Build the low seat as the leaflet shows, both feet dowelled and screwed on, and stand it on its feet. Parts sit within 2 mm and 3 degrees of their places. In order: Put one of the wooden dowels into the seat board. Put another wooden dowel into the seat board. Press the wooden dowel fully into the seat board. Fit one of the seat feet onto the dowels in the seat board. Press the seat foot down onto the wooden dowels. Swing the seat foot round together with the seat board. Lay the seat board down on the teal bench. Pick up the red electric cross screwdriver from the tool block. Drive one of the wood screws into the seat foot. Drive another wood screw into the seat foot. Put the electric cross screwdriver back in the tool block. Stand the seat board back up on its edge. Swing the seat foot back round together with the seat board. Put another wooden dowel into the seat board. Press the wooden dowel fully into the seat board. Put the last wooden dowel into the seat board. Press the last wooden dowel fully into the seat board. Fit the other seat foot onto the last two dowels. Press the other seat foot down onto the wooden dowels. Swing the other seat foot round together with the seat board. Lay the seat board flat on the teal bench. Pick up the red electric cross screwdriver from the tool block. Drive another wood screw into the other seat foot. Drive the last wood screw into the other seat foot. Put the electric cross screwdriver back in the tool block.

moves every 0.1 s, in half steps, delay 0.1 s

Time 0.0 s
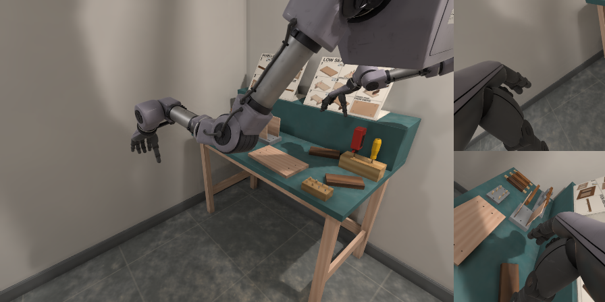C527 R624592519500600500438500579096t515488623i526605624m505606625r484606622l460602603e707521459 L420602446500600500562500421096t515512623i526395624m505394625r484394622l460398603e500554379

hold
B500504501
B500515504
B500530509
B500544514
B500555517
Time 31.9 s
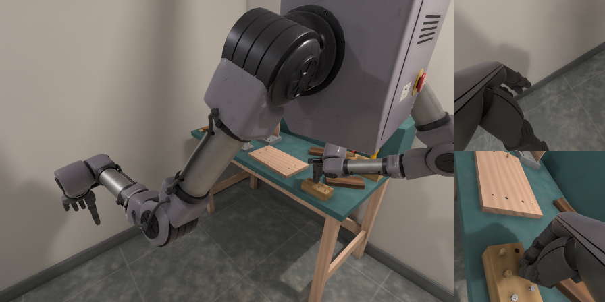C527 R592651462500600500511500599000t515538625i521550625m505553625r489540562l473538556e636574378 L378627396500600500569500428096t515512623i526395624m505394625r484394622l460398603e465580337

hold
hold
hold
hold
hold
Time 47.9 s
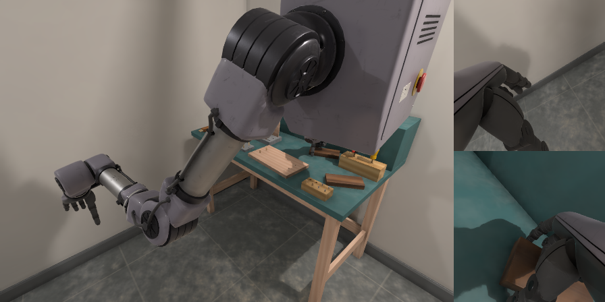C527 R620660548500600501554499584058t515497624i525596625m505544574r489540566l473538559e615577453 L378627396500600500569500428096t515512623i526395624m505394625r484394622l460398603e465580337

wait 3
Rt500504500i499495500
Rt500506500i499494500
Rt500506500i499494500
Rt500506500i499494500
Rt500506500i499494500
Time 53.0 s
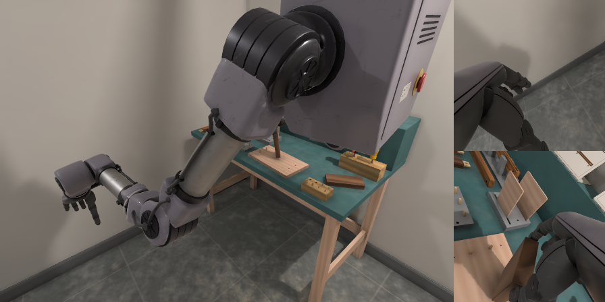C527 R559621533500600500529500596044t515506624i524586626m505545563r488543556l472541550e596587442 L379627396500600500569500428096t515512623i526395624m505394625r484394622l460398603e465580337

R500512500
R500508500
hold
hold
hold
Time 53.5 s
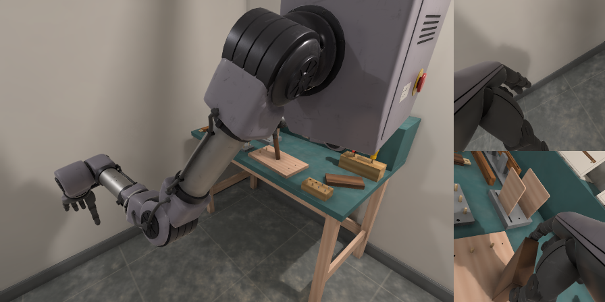C527 R559624533500600500529500596044t515506624i524586626m505545563r488543556l472541550e596587441 L378627396500600500569500428096t515512623i526395624m505394625r484394622l460398603e465580337

R506498499
R512498497
R516500497
R516500497
R514500498
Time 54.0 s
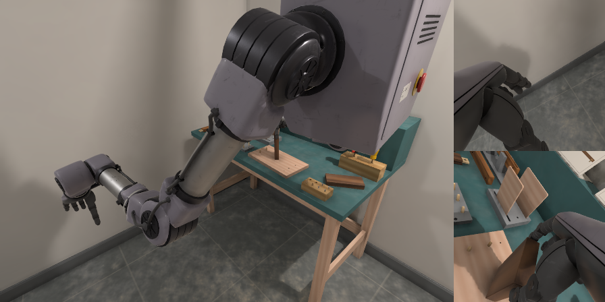C527 R560623532500600500529500596044t515506624i524586626m505545563r488543556l472541550e598587441 L379627396500600500569500428096t515512623i526395624m505394625r484394622l460398603e465580337

R514498498
R514498498
R514500498
R511500499
hold
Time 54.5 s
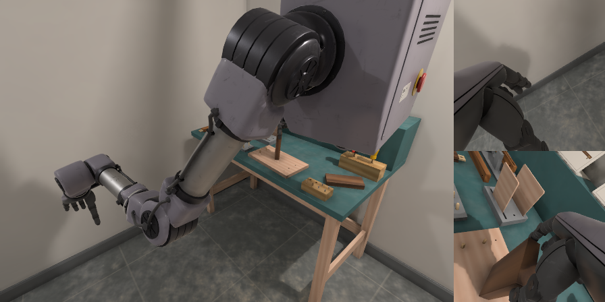C527 R564624532500600500529500596044t515506624i524586626m505545563r488543556l472541550e603586441 L379627396500600500569500428096t515512623i526395624m505394625r484394622l460398603e464580337

hold
hold
R500500500t500505500i500495500
Rt501500500i500499500
Rt500499500i500501500
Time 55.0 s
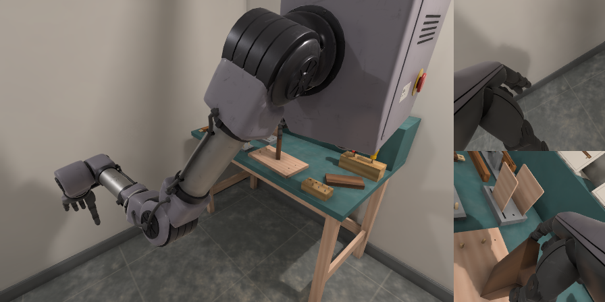C527 R565624532500600500529500596045t515506624i524586626m505545563r488543556l472541550e604586441 L378627396500600500569500428096t515512623i526395624m505394625r484394622l460398603e465580337

hold
Rt500499500i500501500
Rt500499500i500501500
Rt500495500i501505500m500500501
Rt500492500i501510500m500499505r500498504l500499504
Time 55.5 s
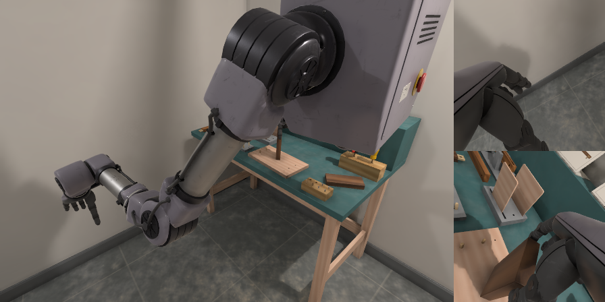C527 R565624532500600500529500596048t515504624i524588626m505545563r488543556l472541550e604586441 L378627396500600500569500428096t515512623i526395624m505394625r484394622l460398603e465580337

Rt500491500i501510500m500498507r500497506
Ri501506500m500498508r500497507l500499504
Ri500501500m500500506r500499506l500499504
Rm500501504l500499504
Rm500501503l500499504
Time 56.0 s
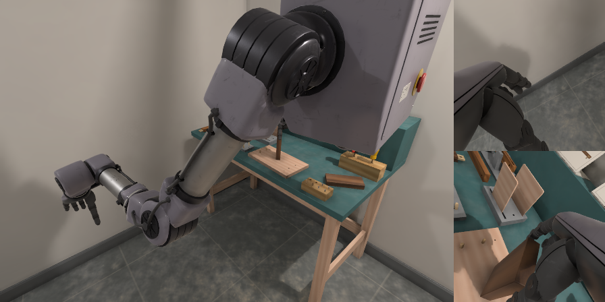C527 R565624532500600500529500596062t515494624i525599626m505543572r489540564l473539556e604586441 L378627396500600500569500428096t515512623i526395624m505394625r484394622l460398603e465580337

Rr500500501l500499503
hold
hold
R500492500
R500478500
R500462500
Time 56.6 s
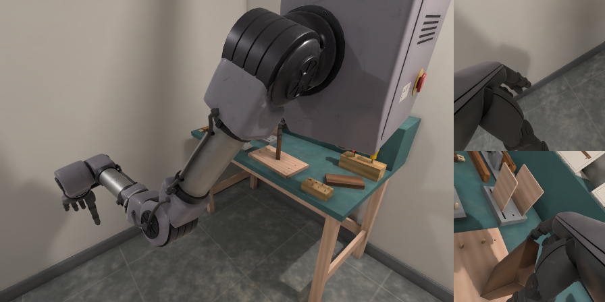C527 R565623532500600500529500596062t515494624i525598626m505544574r489540566l473538560e604586441 L378627396500600500569500428096t515512623i526395624m505394625r484394622l460398603e465580337

R500450500
R499448498503496497500
R497454495505486491500
R496468491507478486500
R495484489510472482500
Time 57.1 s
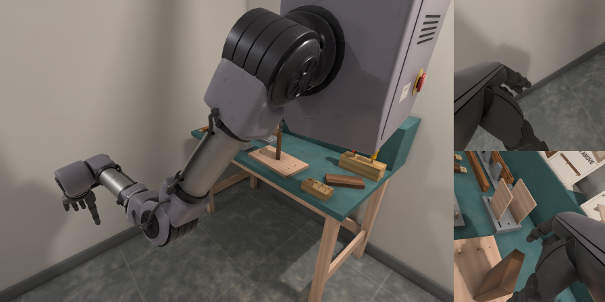C527 R565612531502600502525497597062t515494624i525598626m505544574r489540566l473538560e605585443 L378627396500600500569500428096t515512623i526395624m505394625r484394622l460398603e464580337

R492494488511470482500
R492496488511470480500
R494496487511470480500
R495496489511468480500
R496498486511468482500
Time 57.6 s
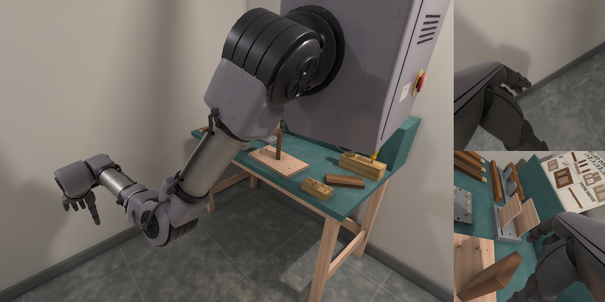C527 R563609529519597515495486599062t515494624i525598626m505544574r489540566l473538560e605587437 L378627396500600500569500428096t515512623i526395624m505394625r484394622l460398603e465580337

R494496487511468482500
R494496487511470480500
R495496489511470480500
R494498487510470482500
R496496486511468482500
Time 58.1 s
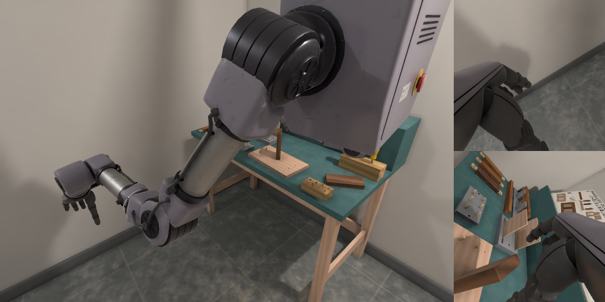C527 R562608526529591531465480592062t515494624i525598626m505544574r489540566l473538560e608589430 L378627396500600500569500428096t515512623i526395624m505394625r484394622l460398603e464580337

R496496486511468482500
R496496486511468480500
R496496486511470482500
R497498488511470482500
R497498488510470482500
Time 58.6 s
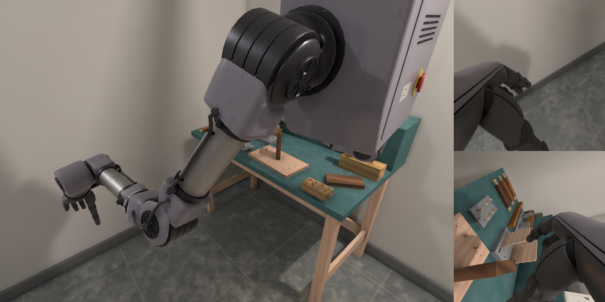C527 R561606523533581548439480576062t515494624i525598626m505544574r489540566l473538560e612589424 L378627396500600500569500428096t515512623i526395624m505394625r484394622l460398603e464580337

R497496488511468480500
R497496488511468482500
R499498487511470482500
R499496487511470482500
R497496488511468480500
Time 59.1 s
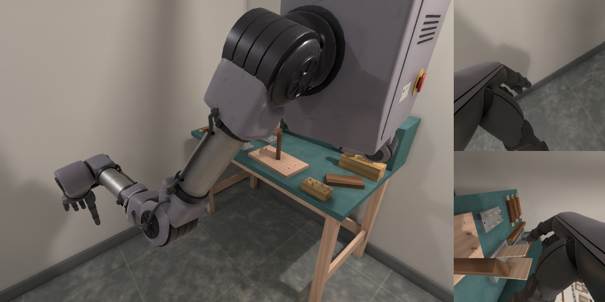C527 R561605521531571563419486557062t515494624i525598626m505544574r489540566l473538560e619588420 L378627396500600500569500428096t515512623i526395624m505394625r484394622l460398603e464580337

R497496488511468480500
R499498489510470482500
R499498489508472483500
R500498491507476486500
R499498494505484491500
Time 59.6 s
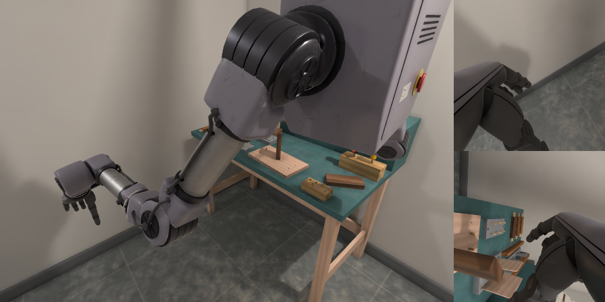C527 R560603518523559577405498530062t515494624i525598626m505544574r489540566l473538560e627585419 L379627396500600500569500428096t515512623i526395624m505394625r484394622l460398603e464580337

R499500498503494497500
hold
hold
hold
R500502500 L500504500
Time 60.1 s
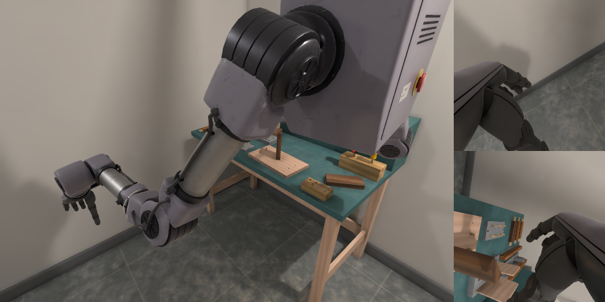C527 R560603518521557579403500525062t515494624i525598626m505544574r489540566l473538560e629584419 L378627396500600500569500428096t515512623i526395624m505394625r484394622l460398603e464580337

R500514500e501512502 L500514500e500514500
R500528500e501528502 L500528500e500530500
R502544499e500542500 L500542500e500542500
R502552499e498544496 L500552500e501544502
R500554500e498546496 L500552500e501544502
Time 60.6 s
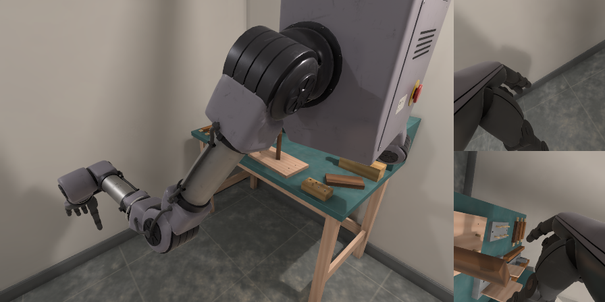C527 R560610518521557579403500525062t515494624i525598626m505544574r489540566l473538560e629589418 L378634396500600500569500428096t515512623i526395624m505394625r484394622l460398603e465585337

R500546500e499544498 L500546500e500544500
R500544500e500544500 L500546500e500544500
R500542500e500544500 L500544500e500544500
R500544500e500544500 L500544500e500544500
R500544500e501544502 L500544500e500544500
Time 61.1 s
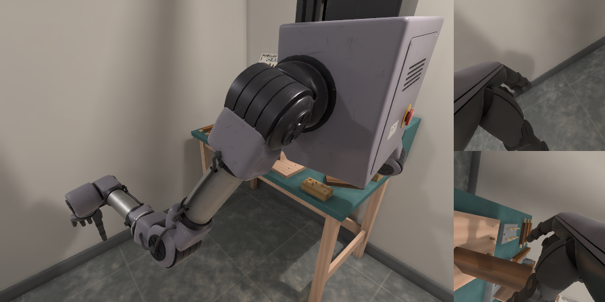C527 R560622518521557579403500525062t515494624i525598626m505544574r489540566l473538560e629600418 L378646396500600500569500428096t515512623i526395624m505394625r484394622l460398603e465596338

R500542500e501544502 L500542500e500544500
R500540500e501544502 L500540500e499544498
R500534500e503542505 L500534500e499544498
R500524500e503532505 L500524500e498534496
L500510500
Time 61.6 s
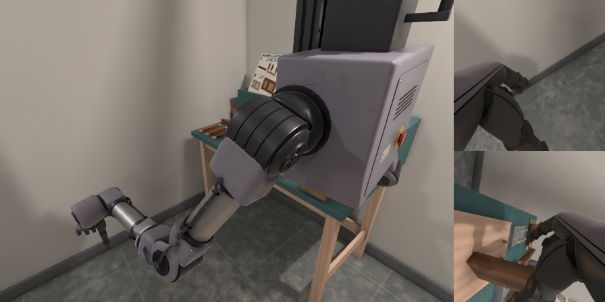C527 R560633518521557579403500525062t515494624i525598626m505544574r489540566l473538560e629612418 L378657396500600500569500428096t515512623i526395624m505394625r484394622l460398603e465607338

hold
hold
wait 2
R500500500
Rt500499500i500502500m500500508r500499503
Rt500497500i500505500m500507528r501497519l501497510
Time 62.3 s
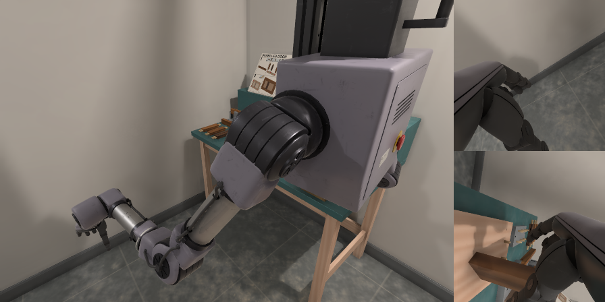C527 R560633518521557579403500525062t515494624i525598626m505544574r489540566l473538560e629614419 L378657396500600500569500428096t515512623i526395624m505394625r484394622l460398603e465609337

Rt500495499i501506499m500533546r499519546l499506534
Rt500495499i500505499m500557541r496552552l494535548
Rm500548523r495567535l487563533
Rm500531504l489554512
Rm500514500r498520499l494530496
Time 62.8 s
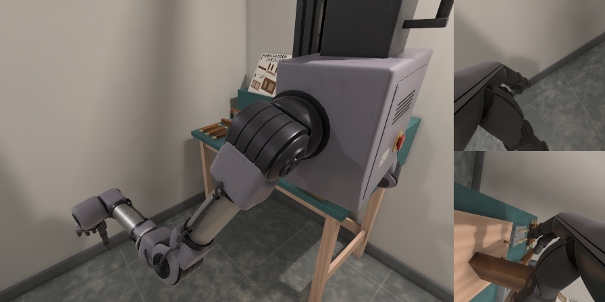C527 R560633518521557579403500525091t515489623i526605625m505584624r487569619l470554604e629614419 L378657396500600500569500428096t515512623i526395624m505394625r484394622l460398603e465609337

Rr499507499l498510496
Rr500503499l499506497
R500502504t500502501i500498501m500495500r500498500l501497501
R502508510t500506501i499494501m500491499r501493500l502492504
R504514518t500509501i499491501m500489500r501490500l502492504
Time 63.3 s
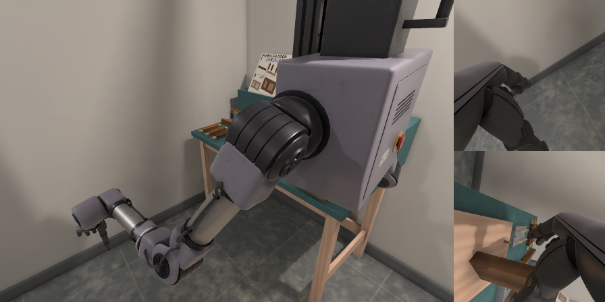C527 R560633518521557579403500525096t515488623i526605624m505605626r484605622l461600605e629614419 L378657396500600500569500428096t515512623i526395624m505394625r484394622l460398603e465609337

R505518520t500511501i499490500m500490500r501490500l501495502
R503514521500498500500t500511501i499490500m500490500r501489500l501494502
R505514520i499490500m500489500r501489500l502492501
R504514518t500504499i499490500m500489500r501489500l502492500
R503514516t500501498i499489500m500488500r501489500l502492499
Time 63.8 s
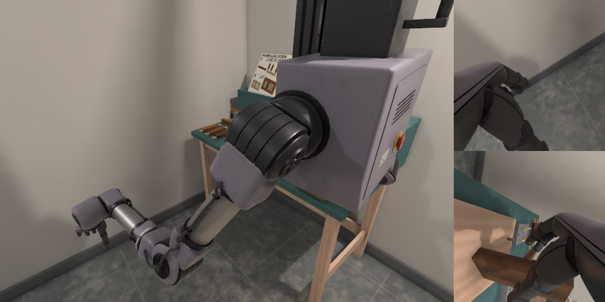C527 R561637523520557579403500525070t515503626i524590626m505588625r486588622l464585610e630613422 L378657396500600500569500428096t515512623i526395624m505394625r484394622l460398603e465609337

R502512514t500504499i499489500m500494500r501490500
R503508512t500508500i500495500m500495500r500495500l500500499
R505508511t500510500i500495500m500497500r500496500l500499500
R502508510t500511500m500497500l500498500
R501508511t500509499i499493499m500497499
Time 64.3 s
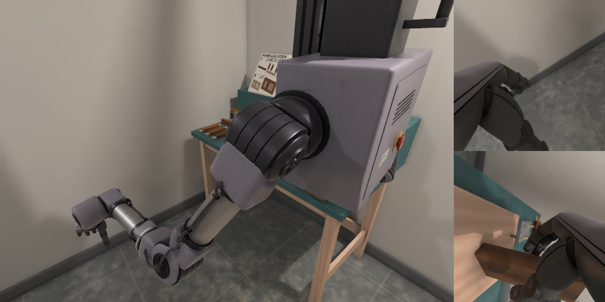C527 R562640527520557579403500525051t515511625i523577626m505576625r487576622l465578609e630612425 L379657396500600500569500428096t515512623i526395624m505394625r484394622l460398603e465609337

R501508511t499500500i500499500m500499500l500500499
R502506508t499500500l500499500
Rt500501500
Rt500503500
hold
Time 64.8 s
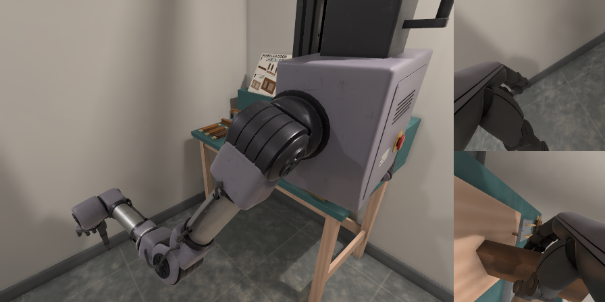C527 R562641529520557579403500525042t515517624i523574626m505574625r487575622l466575609e629612426 L378657396500600500569500428096t515512623i526395624m505394625r484394622l460398603e465609337

hold
Rt500502500i500497500m500497500r500497500l501497500
Rt500505500i499494500m500495500r501494500l501495500
Rm500495500
Rt500505500i499494500m500495500r501494500l501495500
Rt500504500i499494500m500495500r501494500l501495500
Rt500504500i499494500m500495500r501494500l501495500
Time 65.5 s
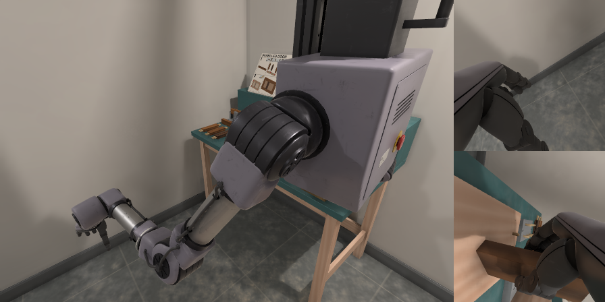C527 R562641529520557579403500525031t515523624i522569626m505569625r487569622l467570609e629612426 L378657396500600500569500428096t515512623i526395624m505394625r484394622l460398603e465609337

Rt500504500i499494500m500495500r501494500l501495500
Rt500505500i499494500m500495500r501494500l501495500
Rt500500499i500499500m500495500r500496499l501495500
Rt500500499i500500499m500494499r500500499l501495500
Rt502519494i499489496m500496498r500496499l501494500
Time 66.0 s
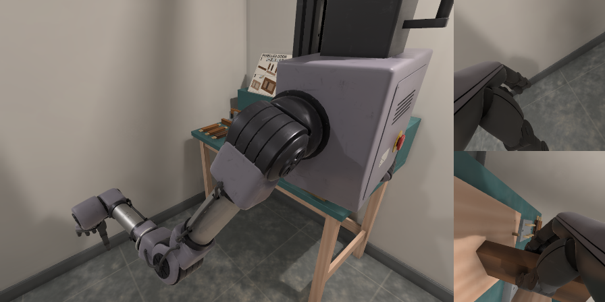C527 R562641529520557579403500525021t515526625i522562626m505562626r488561622l469562609e629612426 L378657396500600500569500428096t515512623i526395624m505394625r484394622l460398603e465609337

Rt504541483i498478491m500492495r500495498
Rt508555468i497470485m500487493r501493497
R500500500i497470485r501492497l500495499
Rr501493497l500495499
Rm500486493l500495499
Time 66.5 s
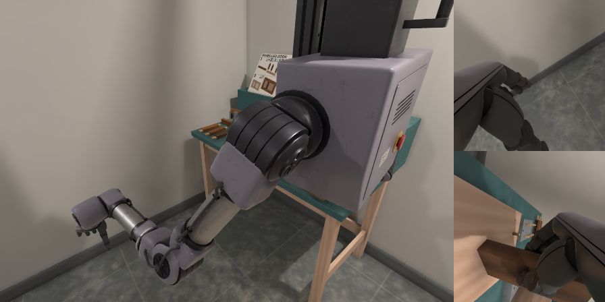C527 R562641529520557579403500525017t515528624i522561625m505560625r488559621l470558610e629612426 L379657396500600500569500428096t515512623i526395624m505394625r484394622l460398603e465609337

Ri497469484l500496499
Rl500496499
hold
R499492503499500503500
R498470505495502504500
R495454509490504507500
R489456514480508514500
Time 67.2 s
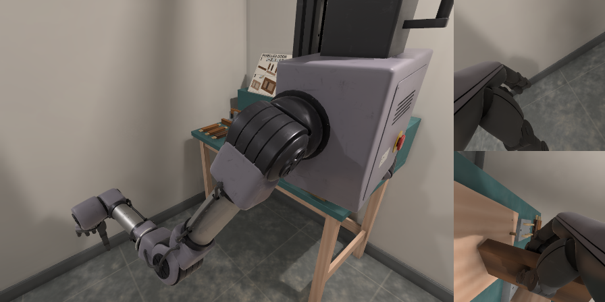C527 R562638529520560578403499526017t515529624i522561625m505560625r488559621l470557610e630611428 L378657396500600500569500428096t515512623i526395624m505394625r484394622l460398603e465609337

R487468519473512519500
R483472521471514522500
R486478522468514521500
R486484522468514521500
R488490521468514521500
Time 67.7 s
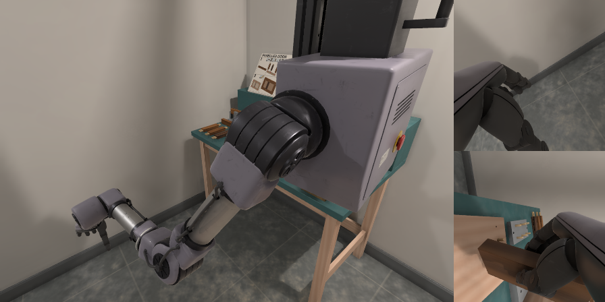C527 R558631533515580558408491537017t515529624i522561625m505560625r488559621l470557610e631607440 L378657396500600500569500428096t515512623i526395624m505394625r484394622l460398603e465609337

R488496521471514522500
R487498524471512522500
R487500524470512520500
R488500521468514521500
R488500521469514523500m500487494l499496499
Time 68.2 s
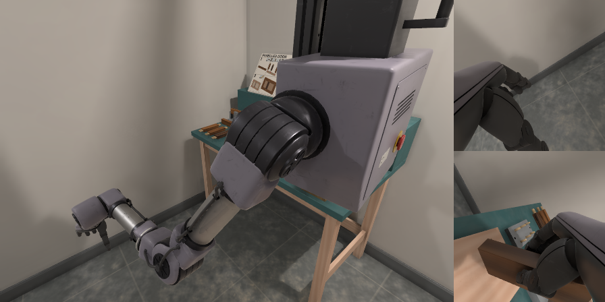C527 R554632538504594533415486551017t515529624i522561625m505560625r488559621l470557610e629602451 L379657396500600500569500428096t515512623i526395624m505394625r484394622l460398603e465609337

R489500523471514522500l499496499
R489500523470512520500i497468484l499496499
R489502523470514520500l499496499
R489502523470514520500l499496499
R488502521471514522500l499496499
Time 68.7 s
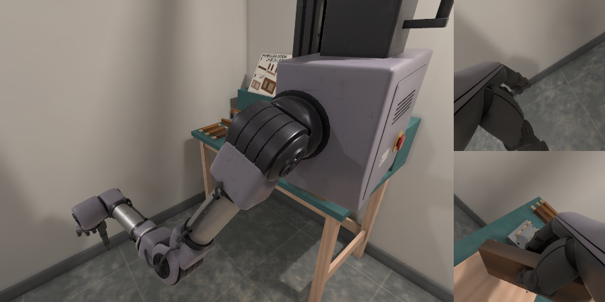C527 R551632542489599509424486564017t515529624i522561626m505560625r488559621l470557610e625598459 L378657396500600500569500428096t515512623i526395624m505394625r484394622l460398603e465609337

R488504521471512522500l499496499
R490508522470514520500l499496499
R490514522470514520500l499496499
R488520521470514520500l499496499
R488526521469514523500i497468483l499496499
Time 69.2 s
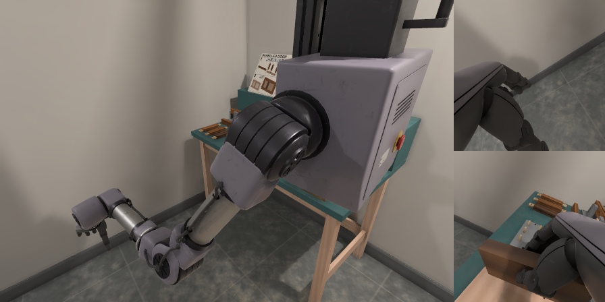C527 R547635547468593482436492576017t515529624i522561626m505560625r488559621l470557609e618596465 L378657396500600500569500428096t515512623i526395624m505394625r484394622l460398603e465609337

R489526520472512520500l499496499
R492522517478510514500t507552469l499496499
R494516511485508511500l499496499
R498508505492504506500l499496499
Rl499496499
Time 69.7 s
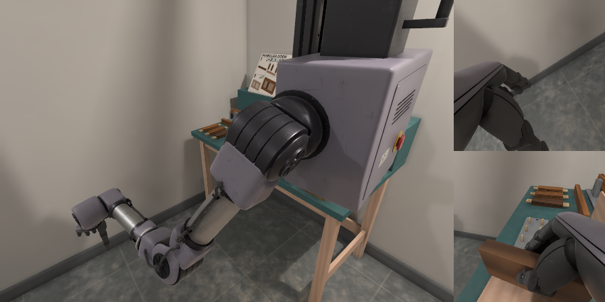C527 R544640550452582468444500583017t515529624i522561626m505560625r488559621l470557609e610595470 L378657396500600500569500428096t515512623i526395624m505394625r484394622l460398603e465609337

Rl499496499
R500500500502500499500l499496499
R500500500l499496499
Rl499496499
Rl499496499
R499502503503494501500l498496499
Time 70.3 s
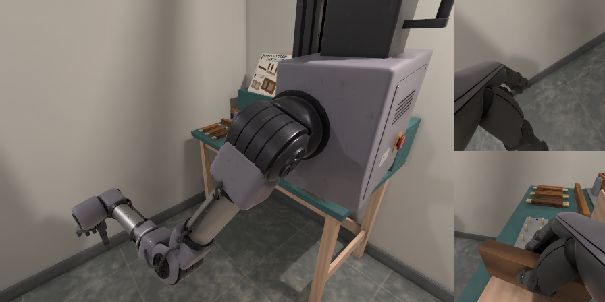C527 R544640550452582468444500583017t515529624i522561626m505560625r488559621l470557609e609595470 L378657396500600500569500428096t515512623i526395624m505394625r484394622l460398603e465609337

R498506501503490503500l498496499
R496506502504490505500l498496499
R498504501504492505500l498495499
R500506500503494503500l498496499
R500506500l498496499
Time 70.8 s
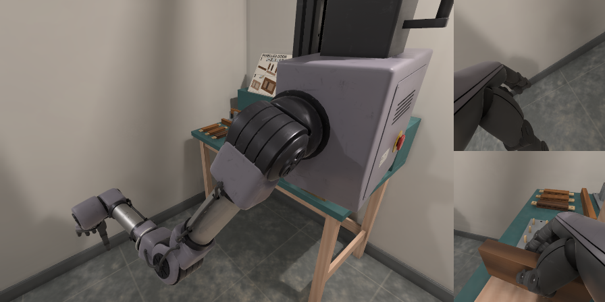C527 R544642551452581467438495578017t515529624i522561626m505560625r488559621l470557609e608594471 L378657396500600500569500428096t515512623i526395624m505394625r484394622l460398603e465609337

R500506500l498496499
R499506503l498496499
R501506502l498496499
R500506500l498496499
R500508500l498496499
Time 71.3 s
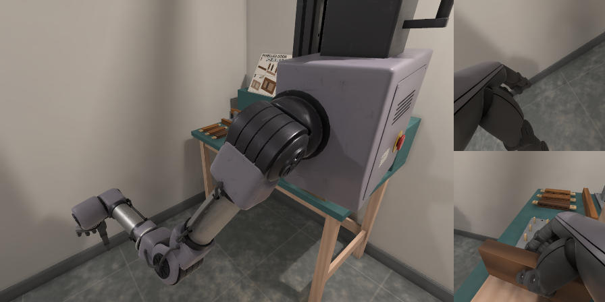C527 R544644551452581467437495578017t515529624i522561626m505560625r488559621l470557609e606594472 L378657396500600500569500428096t515512623i526395624m505394625r484394622l460398603e465609337

R500510500l498496499
R500514500l498496499
R500516500t506552469m500488495l498496499
Rl498496499
R500512500499500498500l498497499
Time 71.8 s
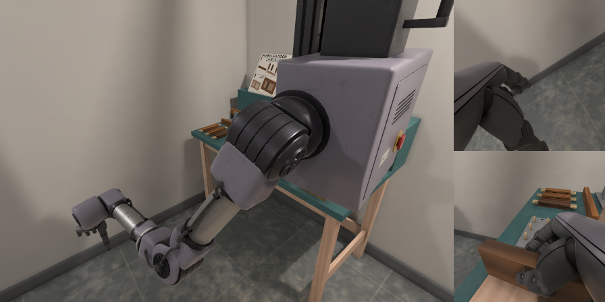C527 R544645551452581467437495578017t516528624i522561625m505560625r488558621l470556609e606594472 L379657396500600500569500428096t515512623i526395624m505394625r484394622l460398603e465609337

Rl497497499
Rl497497499
Rt502535486i498480492m500493497r500497499l498498500
R500502500t500506499i500496499m500499500r500499500l500499500
R499498498t500499500i500501500m500501500r500501500l500501500
R499498498
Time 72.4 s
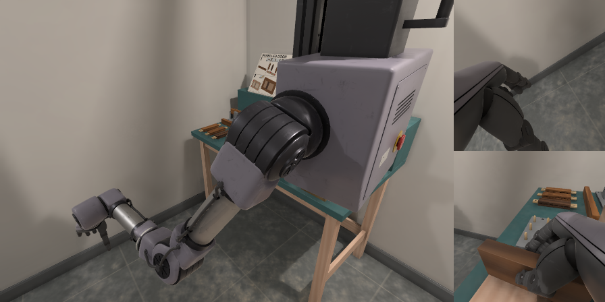C527 R544644551453581466437496578018t516527624i522561626m505560625r488559621l470556609e605594472 L379657396500600500569500428096t515512623i526395624m505394625r484394622l460398603e465609337

R501488497i500501500m500501500r500501500l500501500
R500462500t500500499i500501500m500501500r500501500l500501500
R503442501499504498500t500497499i500504499m500504499r500505500l499504500
R503440501499516494500t500495499i501507499m500508499r499509500l498511500
R502458499498526490500t500494500i501509500m500511500r499512500l498511501
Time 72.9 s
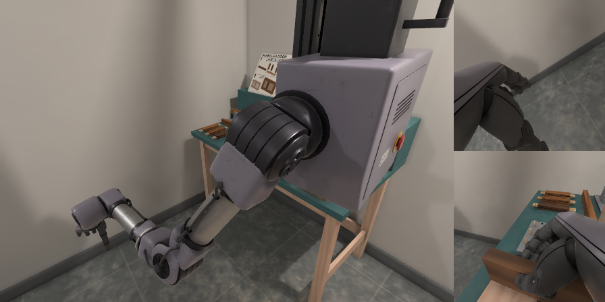C527 R543638551453582467438496578024t515524624i522564626m505563625r488561621l470559609e609593472 L378657396500600500569500428096t515512623i526395624m505394625r484394622l460398603e464609337

R498480496497532488500t500493501i501510501m500511501r499512500l497514500
R499494498498534486500t500492501i501510501m500511501r499511500l497513500
R499500498497536484500t500491500i501511500m500511500r499511500l498511500
R499502498495536485500t500490500i501511500m500511500r499511500l497512500
R499502498496538486500t500489500i501511500m500511500r499511500l498509500
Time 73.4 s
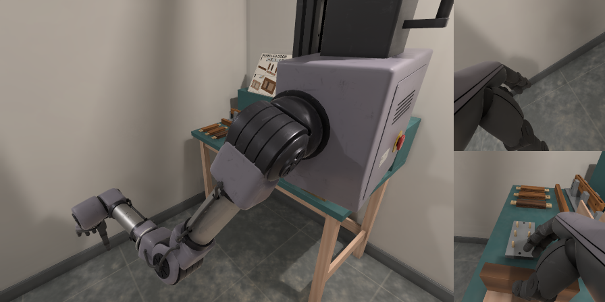C527 R544632551455586478462504592050t515514624i523579626m505579625r486579621l465579609e613597466 L378657396500600500569500428096t515512623i526395624m505394625r484394622l460398603e465609337

R499502498498538486500t500489500i501511500m500511500r499511500l498508499
R499502498497536484500t500489500i501511500m500511500r499511500l498507498
R497502499497536484500t500489500i501511500m500511500r499511500l498510496
R498500501497536484500t500489499i501509499m500511500r499509500l498511495
R499502498495536485500t500491499i501508499m500510500r499508500l498509496
